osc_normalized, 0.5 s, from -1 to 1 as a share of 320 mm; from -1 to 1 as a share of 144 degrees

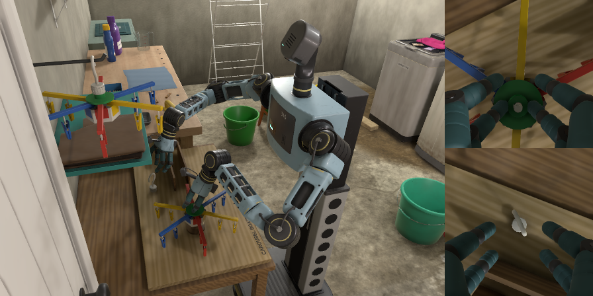R 543 -226 915, 41 17 -89, 38 -92 0, 50, tips 19 -33 131, 19 33 131, -19 33 131, -19 -33 131. L 453 39 920, 39 -18 -90, -46 -89 -2, 33, tips 19 25 131, 19 -24 131, -19 -20 133, -19 18 133. Base. Camera 613 944 1750, -24 -80 -54, -96 28 1

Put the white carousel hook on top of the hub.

[0.070, 0.027, -0.153, 0.000, 0.000, 0.000, 0.10, 0.000, 0.000, 0.000, 0.000, 0.000, 0.000, 0.000, 0.000, 0.000, 0.000, 0.000, 0.000, 0.000, 0.000, 0.000, 0.000, 0.000, 0.000, 0.41, 0.000, 0.000, 0.000, 0.000, 0.000, 0.000, 0.000, 0.000, 0.000, 0.000, 0.000, 0.000, 0.000, 0.000, 0.000]
